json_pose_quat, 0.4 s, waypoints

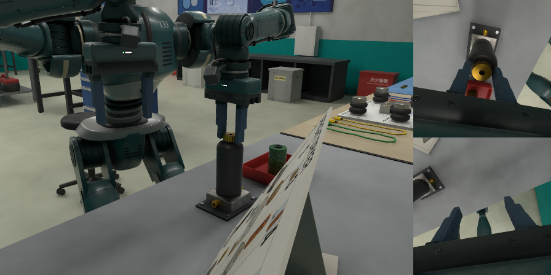R 468 -206 233, 0 -1 -100, 2 -100 1, 74. L 494 13 165, 0 0 -100, -98 -19 0, 38. Base. Camera 1022 -421 381, -78 55 -31, 57 82 1
{"right": {"position": [0.468, -0.206, 0.233], "rotation": [0.005, 1.000, 0.008, -0.001], "gripper": 0.074}, "left": {"position": [0.494, 0.013, 0.165], "rotation": [0.000, 0.773, -0.634, 0.002], "gripper": 0.038}, "base": [0.000, 0.000, 0.000]}

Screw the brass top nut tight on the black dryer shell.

{"right": {"rotation": [0.002, 1.000, 0.007, -0.002]}, "left": {"rotation": [0.001, 0.771, -0.636, 0.002], "gripper": 0.025}, "base": [-0.001, 0.000, 0.000]}
